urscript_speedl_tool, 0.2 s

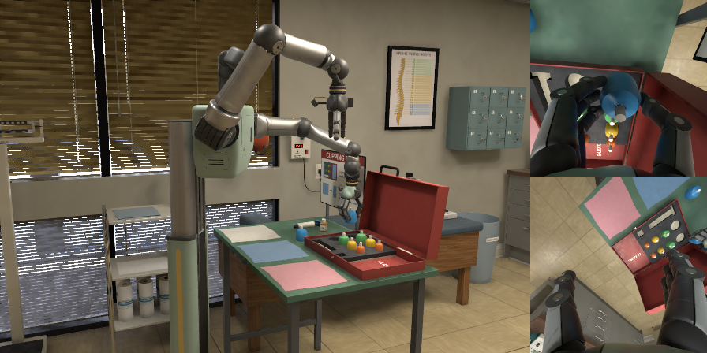R 260 98 1608, 0 100 0, 17 0 98, 126, tips 0 -75 145, 23 74 147, 0 74 147, -23 74 147. L 404 505 2029, 0 100 1, 93 0 38, 50, tips 0 36 144, 23 -24 147, 0 -32 147, -23 -19 147. Base. Camera 631, 0 15 99, 100 0 0

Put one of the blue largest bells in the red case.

speedl(in_tool([0.000, 0.000, 0.000, 0.00, 0.00, 0.00]), a=5) # right
rq_move(0) # right
set_thumb([0.000, 0.000, 0.000]) # right
set_index([0.000, 0.000, 0.000]) # right
set_middle([0.000, 0.000, 0.000]) # right
set_ring([0.000, 0.000, 0.000]) # right
speedl(in_tool([-0.066, -0.017, 0.068, -0.01, 0.00, 0.02]), a=5) # left
rq_move(183) # left
set_thumb([0.000, 0.000, 0.000]) # left
set_index([0.000, 0.000, 0.000]) # left
set_middle([0.000, 0.000, 0.000]) # left
set_ring([0.000, 0.000, 0.000]) # left
set_base([0.000, 0.000, 0.00])
